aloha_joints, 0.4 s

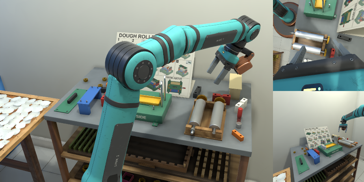R joints 54 15 82 16 107 34, 496 -499 182, -2 49 -87, 100 5 0, 90. Base. Camera -545 -185 737, 86 1 -50, -2 -100 -5
[0.944, 0.260, 1.432, 0.285, 1.872, 0.599, 0.82, 0.000, 0.000, 0.000]

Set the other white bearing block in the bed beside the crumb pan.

[1.077, 0.321, 1.410, 0.409, 1.723, 0.918, 0.82, 0.000, 0.000, 0.000]
